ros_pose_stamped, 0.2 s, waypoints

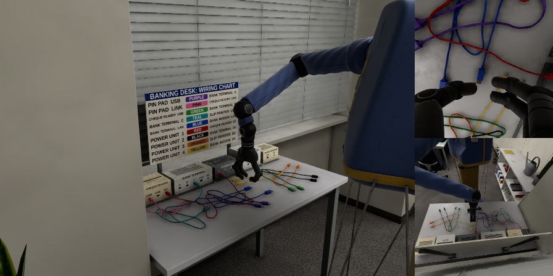R 620 -325 54, 2 -11 -99, 95 -32 6, 25, tips 0 -24 159, 15 23 161, -15 23 160. Camera 118 1081 721, 44 -85 -29, -89 -45 -2
pose: {position: {x: 0.6203, y: -0.3248, z: 0.0544}, orientation: {x: 0.812, y: 0.580, z: -0.022, w: 0.052}}
gripper: {position: 0.0249}
thumb: {thumb_x: 0.0000, thumb_y: -0.0243, thumb_z: 0.1585}
index: {index_x: 0.0152, index_y: 0.0233, index_z: 0.1606}
middle: {middle_x: -0.0152, middle_y: 0.0230, middle_z: 0.1597}

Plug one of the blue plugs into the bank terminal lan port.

pose: {position: {x: 0.6159, y: -0.3291, z: 0.0515}, orientation: {x: 0.816, y: 0.575, z: -0.023, w: 0.052}}
gripper: {position: 0.0251}
thumb: {thumb_x: 0.0000, thumb_y: -0.0244, thumb_z: 0.1586}
index: {index_x: 0.0152, index_y: 0.0234, index_z: 0.1605}
middle: {middle_x: -0.0152, middle_y: 0.0227, middle_z: 0.1595}
